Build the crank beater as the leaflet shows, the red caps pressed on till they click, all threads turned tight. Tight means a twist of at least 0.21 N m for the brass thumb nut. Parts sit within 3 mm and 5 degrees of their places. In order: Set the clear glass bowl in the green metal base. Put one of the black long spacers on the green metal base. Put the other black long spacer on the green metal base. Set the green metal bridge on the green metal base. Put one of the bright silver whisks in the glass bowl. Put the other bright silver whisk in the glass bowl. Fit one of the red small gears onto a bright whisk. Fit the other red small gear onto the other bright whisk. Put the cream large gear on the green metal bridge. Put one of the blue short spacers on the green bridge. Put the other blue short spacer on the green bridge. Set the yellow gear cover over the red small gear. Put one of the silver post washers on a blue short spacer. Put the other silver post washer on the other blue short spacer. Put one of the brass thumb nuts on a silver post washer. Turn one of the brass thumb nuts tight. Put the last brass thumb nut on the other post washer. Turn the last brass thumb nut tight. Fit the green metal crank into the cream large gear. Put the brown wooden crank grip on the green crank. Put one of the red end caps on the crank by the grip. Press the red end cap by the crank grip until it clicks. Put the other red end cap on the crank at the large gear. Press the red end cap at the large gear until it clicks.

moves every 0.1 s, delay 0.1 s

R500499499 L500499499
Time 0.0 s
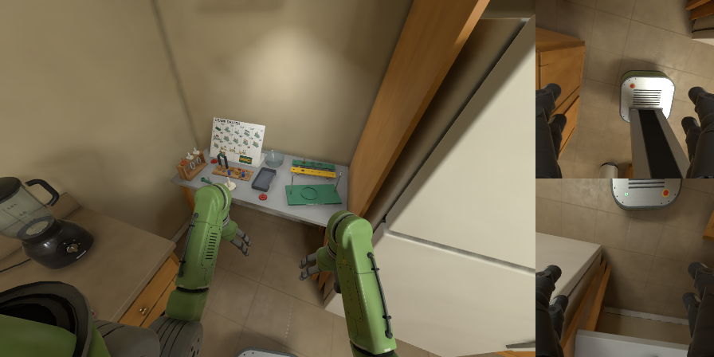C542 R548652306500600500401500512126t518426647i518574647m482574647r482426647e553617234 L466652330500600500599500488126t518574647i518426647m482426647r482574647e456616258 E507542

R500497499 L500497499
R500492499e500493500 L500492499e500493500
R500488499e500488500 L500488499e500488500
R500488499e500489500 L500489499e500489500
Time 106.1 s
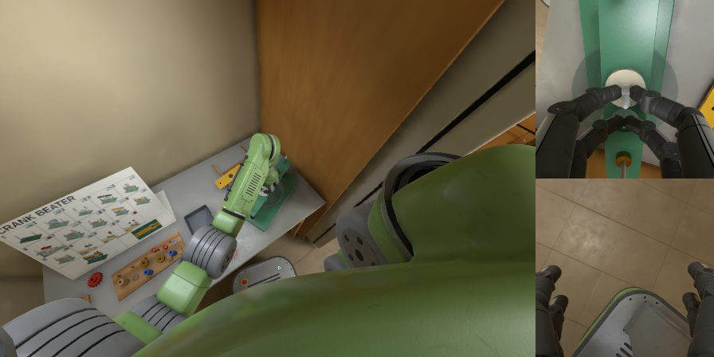C560 R580773208537588471450492414126t518426647i518574647m482574647r482426647e551643243 L500664336500600501416500555006t519511646i518489646m482492646r482507646e468613266 E480560

Lt500507500i500493500m500492500r500509500
Lt500506501i500494501m500492501r500510501
Lt500503501m500493501
Lt500501501r500504501
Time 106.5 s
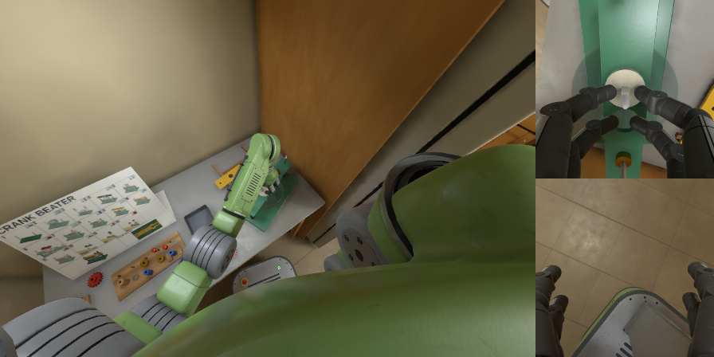C560 R580773208537588471450492414126t518426647i518574647m482574647r482426647e551643243 L500664336500600501416500555018t519518646i518483646m482485646r482515646e468613266 E480560

L498492500
L495478501
L488465504r500501500
L477460507500501499500
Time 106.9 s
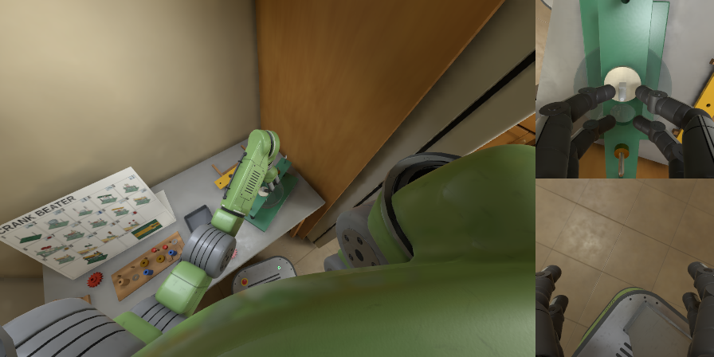C560 R580773208537588471450492414126t518426647i518574647m482574647r482426647e551643243 L499659336500600501416500555020t519518647i518482646m482483646r482517646e468612266 E480560

L465464510500502500500e488475505
L454473512500502500500
L448483512499502500500
L444491512500503500500
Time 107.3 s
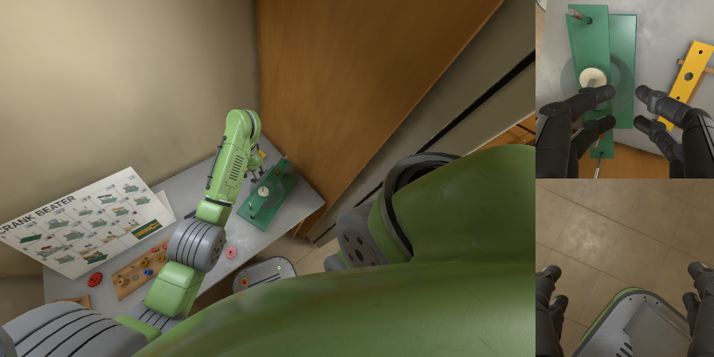C560 R580773208537588471450492414126t518426647i518574647m482574647r482426647e551643243 L484646341501600501418500557020t519518647i518482646m482483646r482518646e464603268 E480560

L444496509500503501500
L443499506500502501500
L443499502500502501500
L443500499500503501500
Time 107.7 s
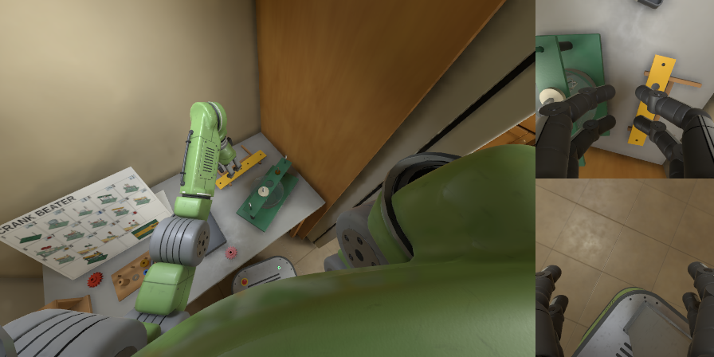C560 R580773208537588471450492414126t518426647i518574647m482574647r482426647e551643243 L461644344501600501420500560020t519518647i518482646m482483646r482518646e456600269 E480560

L443500497500503501500
L444500495500502500500
L444500491500502500500
L445500488500503501500
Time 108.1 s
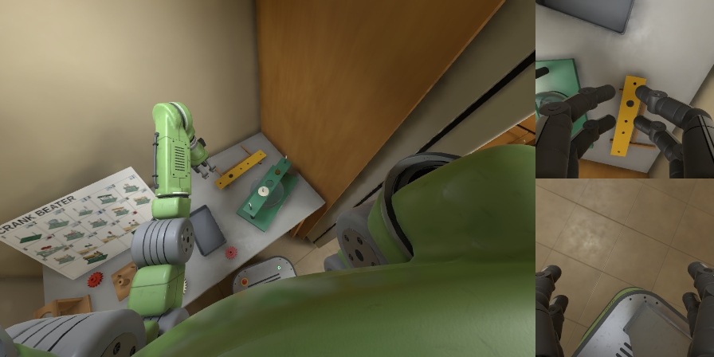C560 R580773208537588471450492414126t518426647i518574647m482574647r482426647e551643243 L438644343502600501422501562020t519518647i518482646m482483646r482518646e447600268 E480560

L445499486500503501500
L446499484500502501500
L447499481500502501500
L448500478500503501500
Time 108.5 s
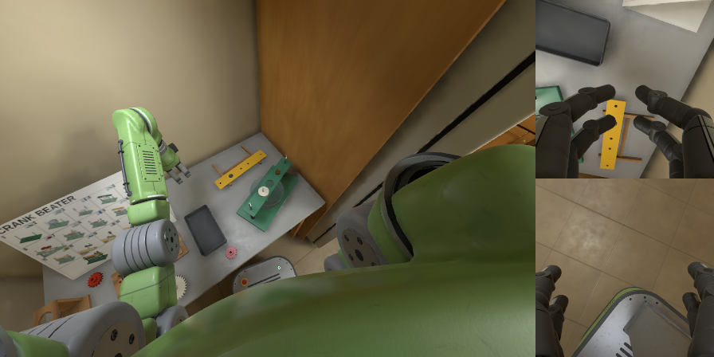C560 R581773208537588471450492414126t518426647i518574647m482574647r482426647e551643243 L416644337501600501424500565020t519518647i518482646m482483646r482518646e440599266 E480560

L449499475500503501500e483504492
L450500472e483505491
L452500470500502501500
L453500468500503500500
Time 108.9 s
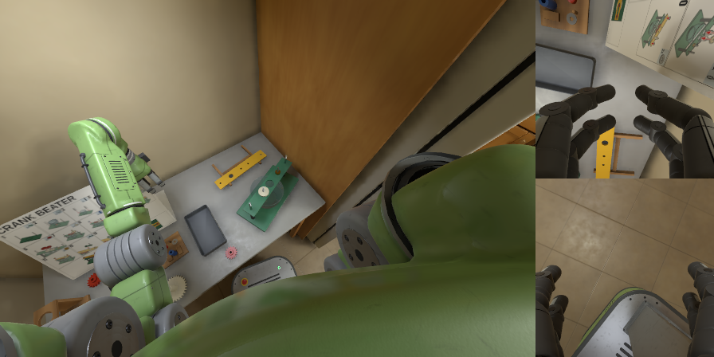C560 R581773208537588471450492414126t518426647i518574647m482574647r482426647e551643243 L395644327501600501427500568020t519518647i518482646m482483646r482518646e433600262 E480560

L455499466499503500500e485502489
L457499464499503501500
L459500461
L462500459500502501500
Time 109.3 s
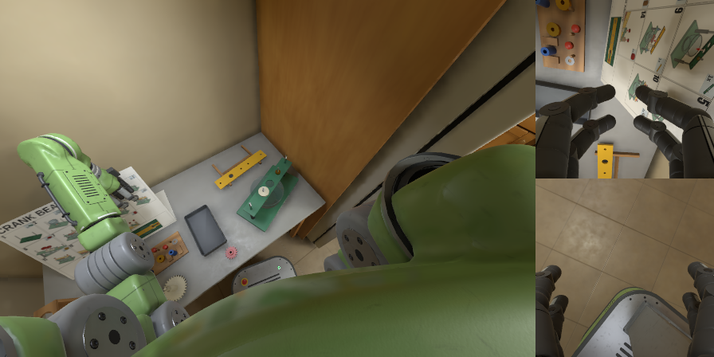C560 R581773208537588471450492414126t518426647i518574647m482574647r482426647e552643243 L376644313501600501430500571020t519518647i518482646m482483646r482518646e427600258 E480560

L463499457500503501500e488502485
L465499455e488502485
L468499454499502500500
L470499453499503500500
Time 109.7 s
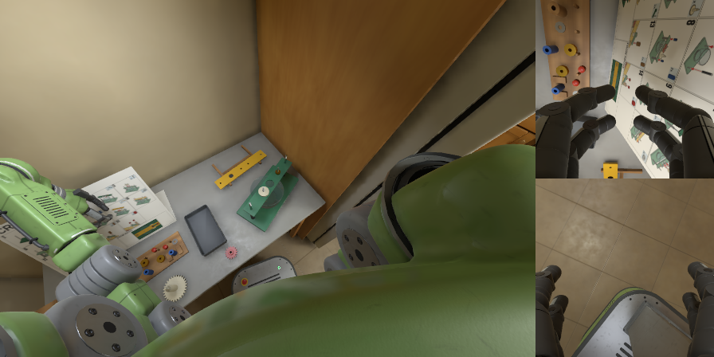C560 R581773208537588471450492414126t518426647i518574647m482574647r482426647e552643243 L361644295501600501432500573020t519518647i518482646m482483646r482518646e422600252 E480560

L472499451500503501500e491502484
L475500449500503501500e492504483
L479500448
L481499447499502500500
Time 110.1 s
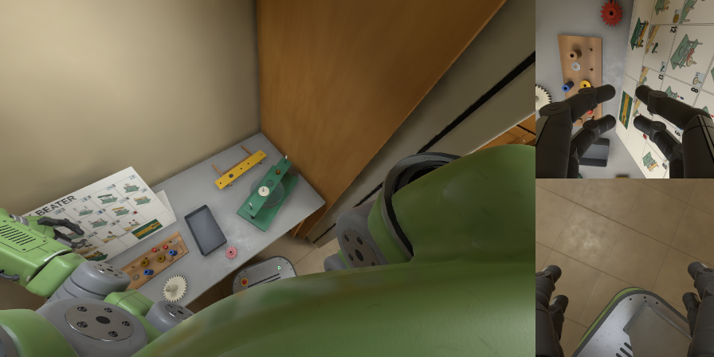C560 R581773208537588471450492414126t518426647i518574647m482574647r482426647e552643243 L350644275501600501435500576020t519518647i518482646m482483646r482518646e418600245 E480560

L484499446499503501500e494503483
L486500446499503501500
L489500445499502500500
L492499444499502500500
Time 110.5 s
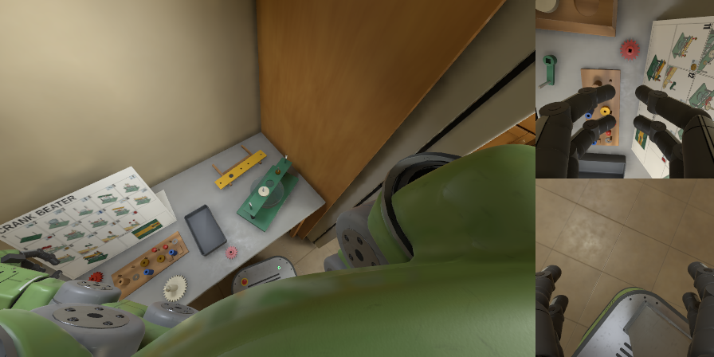C560 R581773208537588471450492414126t518426647i518574647m482574647r482426647e552643243 L343645253500600501438500578020t519518647i518482646m482483646r482518646e416601238 E480560

L495500444499503500500e499503482
L498503444499503501500
L501507446500502501500
L504513448500502500500
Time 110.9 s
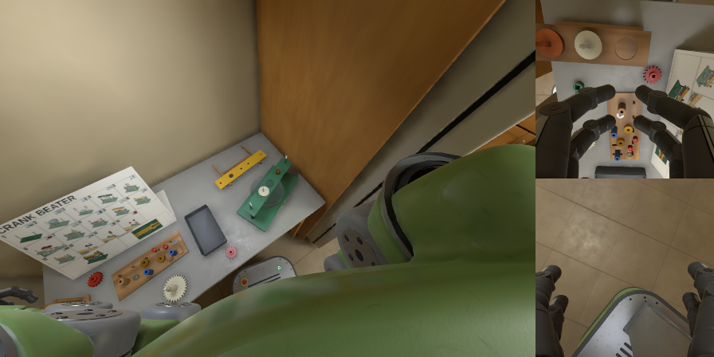C560 R581773208537588471450492414126t518426647i518574647m482574647r482426647e552643243 L341645230500600501441499581020t519518647i518482646m482483646r482518646e415601230 E480560

L505520458499502500500
L503525472
L502522486499501500500
L501511495
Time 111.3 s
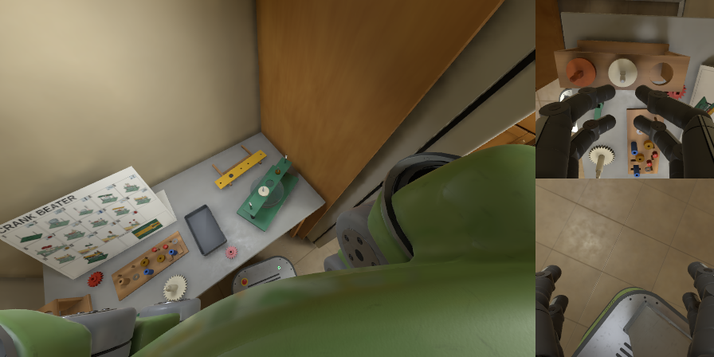C560 R581773209537588471450492414126t518426647i518574647m482574647r482426647e551643244 L342654215500600501442500582020t519518647i518482646m482483646r482518646e417605225 E480560

hold
hold
hold
hold
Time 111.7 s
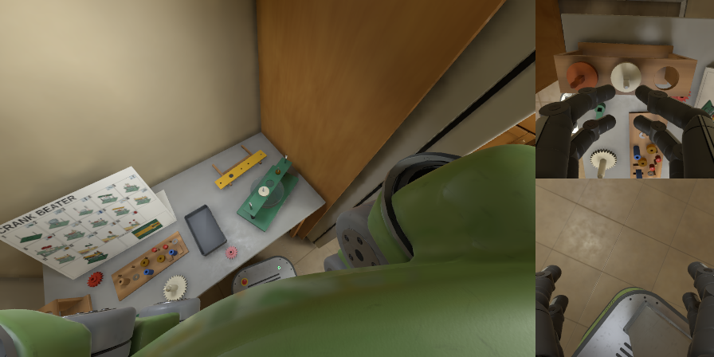C560 R581773208537588471450492414126t518426647i518574647m482574647r482426647e552643243 L342656214500600500443500582020t519518647i518482646m482483646r482518646e417606224 E480560

hold
L503499502
Le503497501
hold
hold
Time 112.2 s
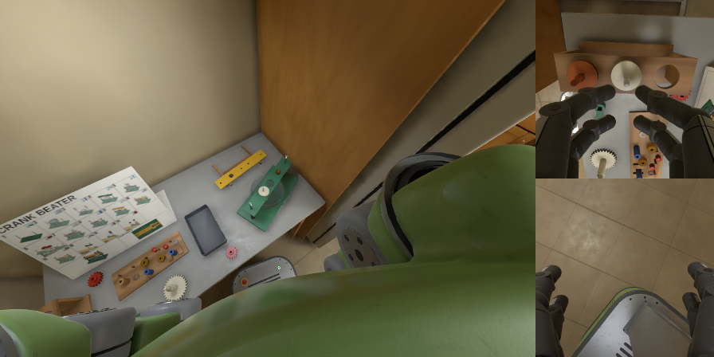C560 R581773208537588471450492414126t518426647i518574647m482574647r482426647e552643244 L342656214500600500443500582020t519518647i518482646m482483646r482518646e418606224 E480560

hold
L500508501500499501500
L499517501
L500524502
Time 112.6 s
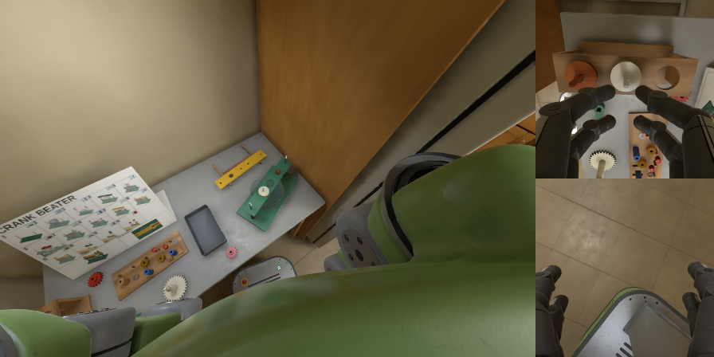C560 R581773208537588471450492414126t518426647i518574647m482574647r482426647e552643244 L342658215500600500442500582020t519518647i518482646m482483646r482518646e418606224 E480560

L500523501
L501519501
L501513500
hold
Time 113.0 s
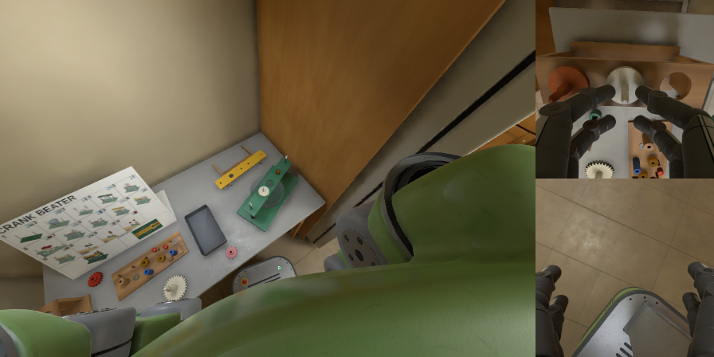C560 R581773208537588471450492414126t518426647i518574647m482574647r482426647e552643243 L342666215500600500442500582020t519518647i518482646m482483646r482518646e418611224 E480560

hold
L501499501
Lt500497500i500503500m500502500r500498500
Lt500494500i500505500m500504500r500495500
hold
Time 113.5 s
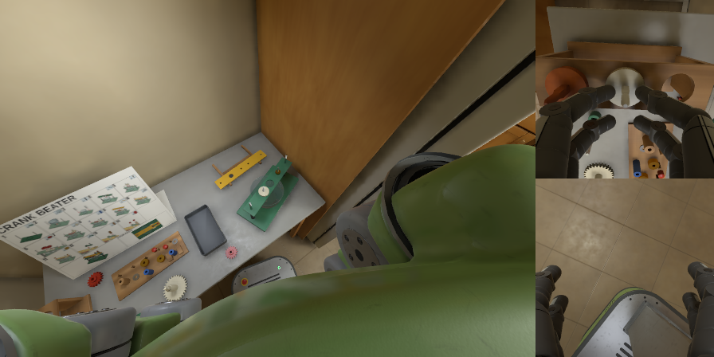C560 R581773208537588471450492414126t518426647i518574647m482574647r482426647e552643244 L342668215500600500442499582018t519517647i518483647m482483646r482518646e418612224 E480560

Lt500494500i500505500m500504500r500495500
L501499500t500495500i500505500m500504500r500495500
Lt500495500i500505500m500504500r500495500
Lt500499499i500501500m500504500r500495500
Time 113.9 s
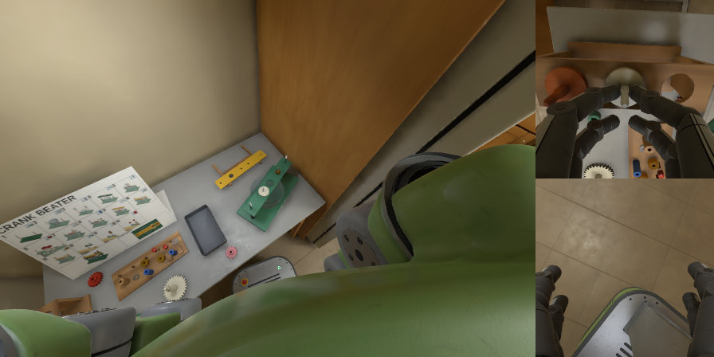C560 R581773208537588471450492414126t518426647i518574647m482574647r482426647e552643243 L342668215500600500442499582006t519510647i518488647m482488646r482512647e418612224 E480560

Lt500500499i500500499m500504500r500495500
Lm500504500r500495500
Lm500504501
Lt500496498i500506498m500504498r500495497
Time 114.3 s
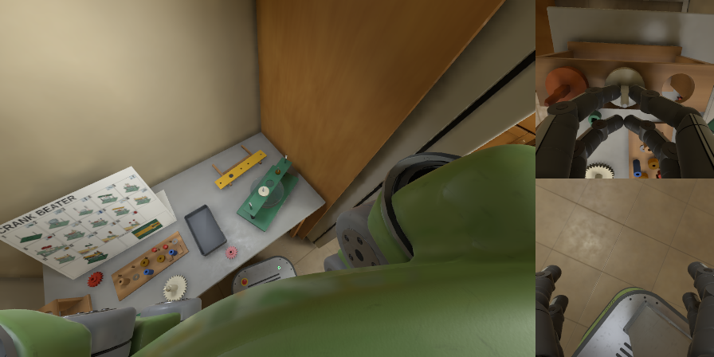C560 R581773208537588471450492414126t518426647i518574647m482574647r482426647e552643243 L342668215500600500442499582006t519511647i518488647m482492647r482506647e418612224 E480560

Lt500490496i500515494m500513493r500487493
Lt500485493i500522489m500520488r500479488
Lt500484492i500522489m500521488r500479488
L501497501i500522489
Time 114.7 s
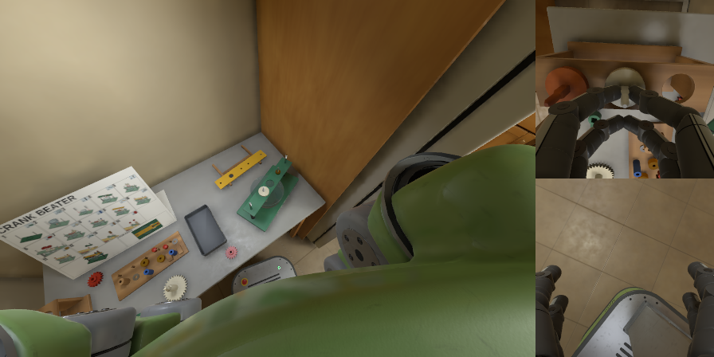C560 R581773208537588471450492414126t518426647i518574647m482574647r482426647e552643243 L342668215500600500442499582003t519509646i518490646m482494646r482505646e418612224 E480560

L501488501
L501477501
L501467500
L501462500
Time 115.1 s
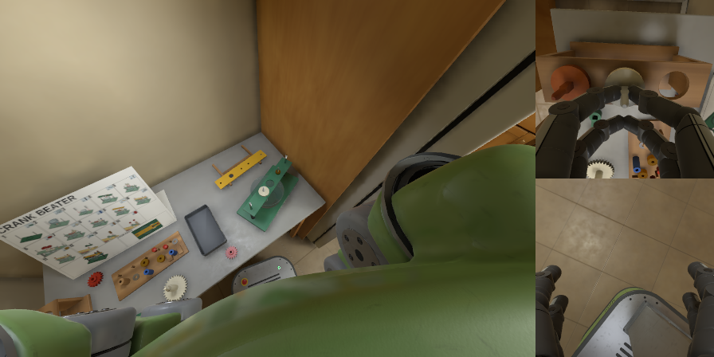C560 R581773208537588471450492414126t518426647i518574647m482574647r482426647e552643243 L342663215500600500442499582002t519509646i518490646m482494646r482504646e418610224 E480560

L501460500
L501461501
L501465501e494484500
L501471501e494489500
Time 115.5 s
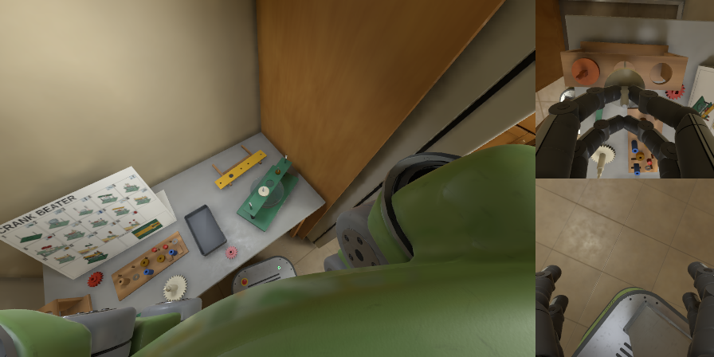C560 R581773208537588471450492414126t518426647i518574647m482574647r482426647e552643243 L342648215499600500442499581002t519509646i518490646m482494646r482504646e417602224 E480560

L500482500
L500492500
hold
hold
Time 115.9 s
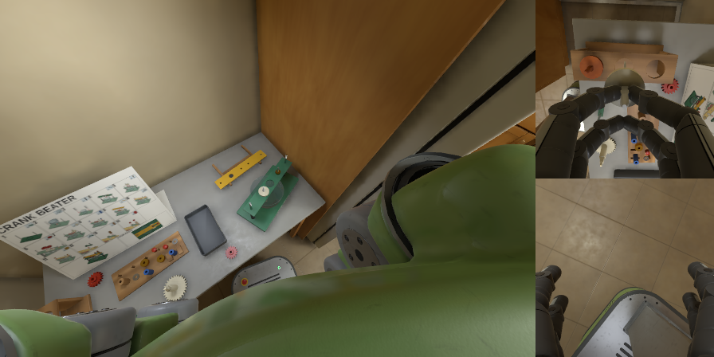C560 R581773208537588471450492414126t518426647i518574647m482574647r482426647e552643243 L342640215499600500442499582002t519509646i518490646m482494646r482504646e416599224 E480560

hold
L496496514500498500500
L492493529500497500500
L493492544499496500500
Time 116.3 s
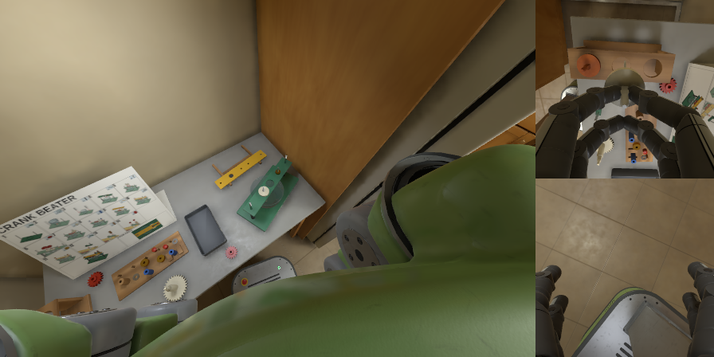C560 R581773209537588471450492414126t518426647i518574647m482574647r482426647e551643244 L341639218500600501441499581002t519509646i518490646m482494646r482504646e415599225 E480560

L497495551499495500500
L503497556500494500500
L508500556501494500500
L512501555501494501500
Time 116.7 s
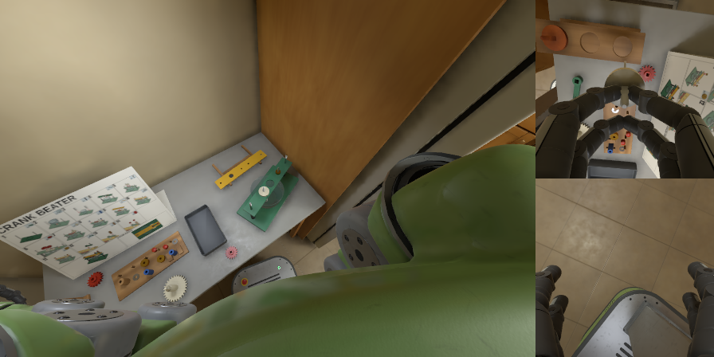C560 R581773208537588471450492414126t518426647i518574647m482574647r482426647e552643243 L340638238500600499435500576002t519509646i518490646m482494646r482504646e413598231 E480560

L515502553500494501500
L518502553500494500500
L520503552501494500500
L522502551501494500500
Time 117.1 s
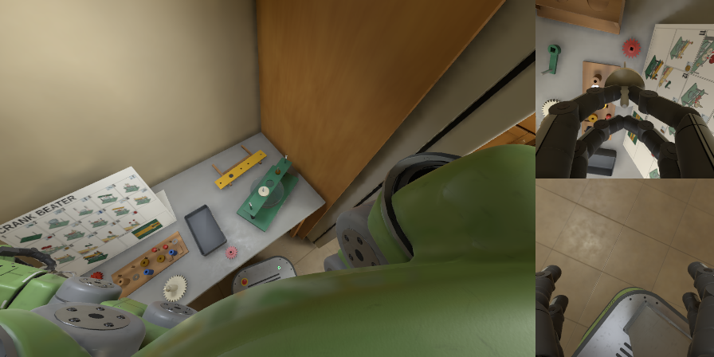C560 R581773208537588471450492414126t518426647i518574647m482574647r482426647e552643243 L346639260499600499429500570002t519509646i518490646m482494646r482504646e415601239 E480560

L525500551501494500500
L526498550500495500500
L528498549501495500500
L530496547501494500500e509497516
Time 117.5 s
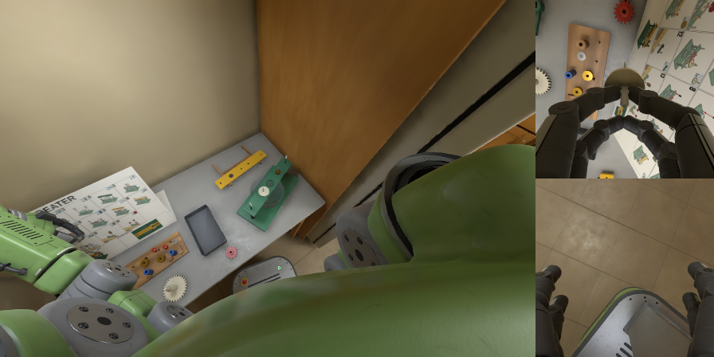C560 R581773208537588471450492414126t518426647i518574647m482574647r482426647e552643243 L356639281499600499424500564002t519509646i518490646m482494646r482504646e419603246 E480560

L531495545501494499500e510492515
L533494544500494499500
L535494543500494500500
L537493542501495500500
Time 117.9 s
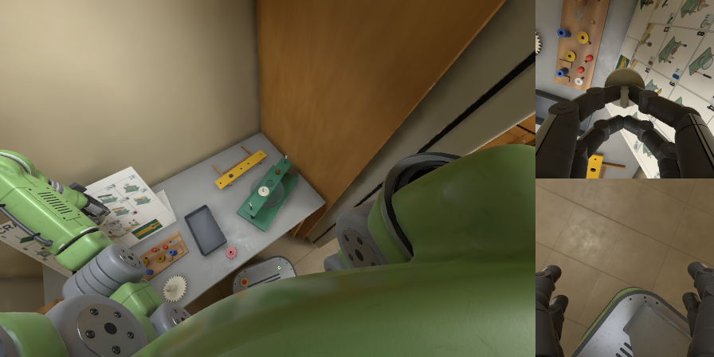C560 R581773208537588471450492414126t518426647i518574647m482574647r482426647e552643243 L369638300500600499418500557002t519509646i518490646m482494646r482504646e423601252 E480560

L538494541501495500500
L540495538501494500500
L543497535500494500500e514494512
L546498532500494499500e516494510
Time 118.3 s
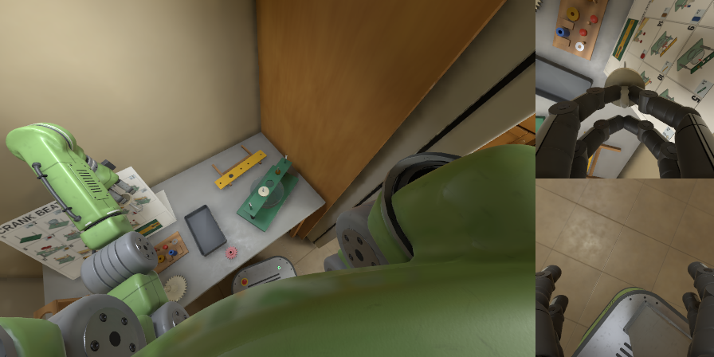C560 R581773208537588471450492414126t518426647i518574647m482574647r482426647e551643243 L384636316499600500414499551002t519509646i518490646m482494646r482504646e428601258 E480560

L548499529500494499500e516498510
L549500526501494500500e517501508
L550501523501495500500
L551503520501495499500
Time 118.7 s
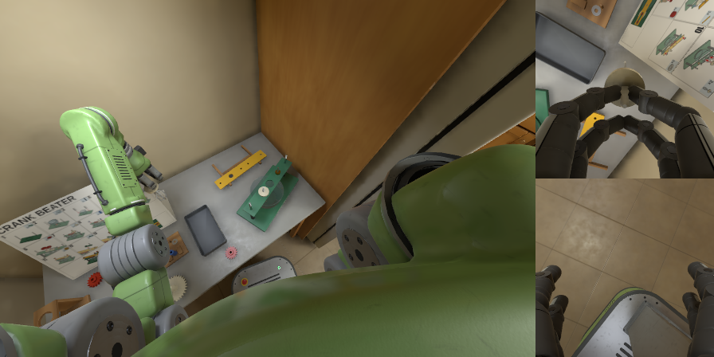C560 R581773208537588471450492414126t518426647i518574647m482574647r482426647e551643243 L404636328499600500410499543002t519509646i518490646m482494646r482504646e434600263 E480560

L552504519500494499500e517503506
L553507517500494499500e518501506
L551507516500495500500e518502506
L545507513501495500500e515502505
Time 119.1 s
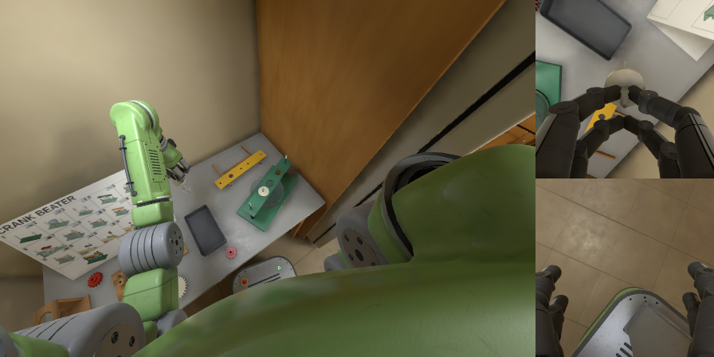C560 R581773208537588471450492414126t518426647i518574647m482574647r482426647e551643243 L425638336499600499407500536002t519509646i518490646m482494646r482504646e442601265 E480560

L537506511501496499500e512502505
L521504505
L507501501
hold
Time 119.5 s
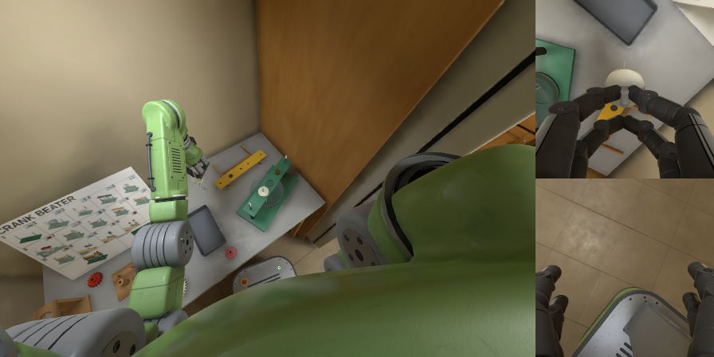C560 R580773208537588471450492414126t518426647i518574647m482574647r482426647e551643243 L437640339499600500405499532002t519509646i518490646m482494646r482504646e446602267 E480560

hold
hold
hold
L499500498
hold
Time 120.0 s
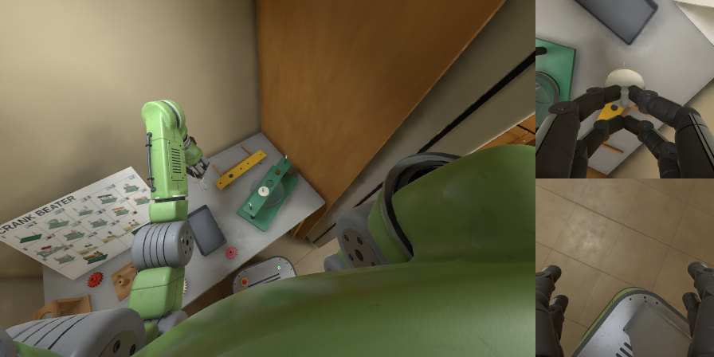C560 R581773208537588471450492414126t518426647i518574647m482574647r482426647e551643243 L437640339500600500405500532002t519509646i518490646m482494646r482504646e447602267 E480560

L499500498
hold
hold
B500501499
B501507491
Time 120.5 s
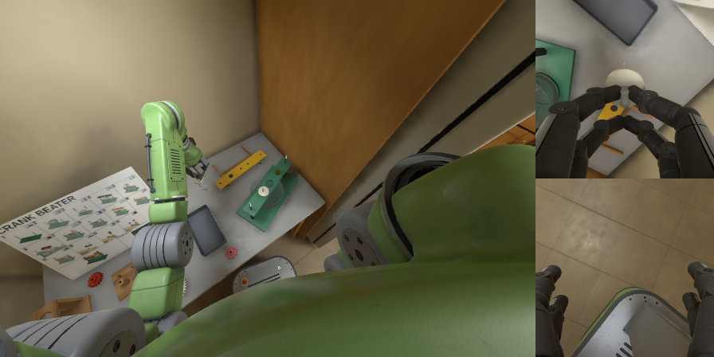C560 R581773208537588471450492414126t518426647i518574647m482574647r482426647e551643243 L437641339500600500405500532002t519509646i518490646m482494646r482504646e447602267 E480560

B505519475
B510533456
B514544442
B515548436
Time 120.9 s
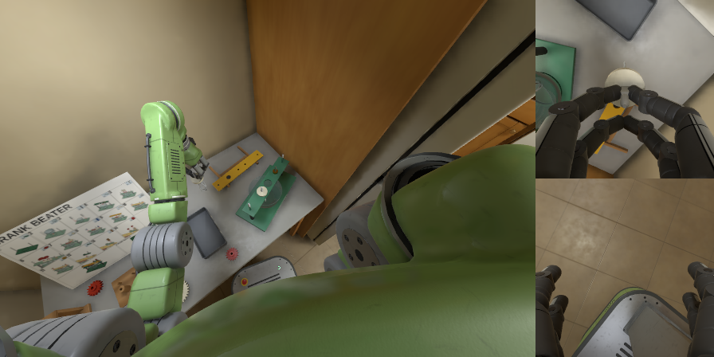C560 R578773208536588471451491414126t518426647i518574647m482574647r482426647e548643243 L435640339499600500405499532002t519509646i518490646m482494646r482504646e443602266 E480560

B515547438
B512539447
B508527464
B503511483
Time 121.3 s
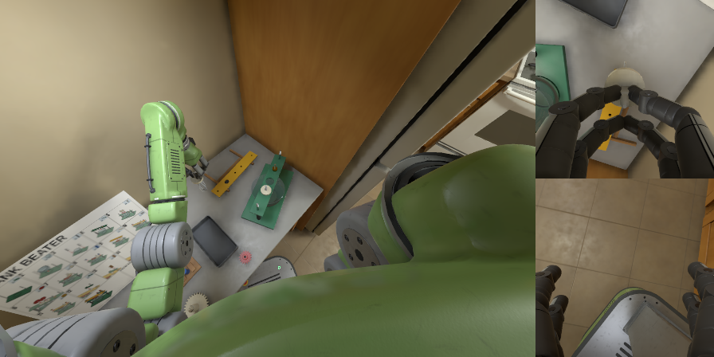C560 R582772209538588471450493414126t518426647i518574647m482574647r482426647e554643244 L438641339501600500405500532002t519509646i518490646m482494646r482504646e449602268 E480560

hold
hold
hold
L496499498500499500500
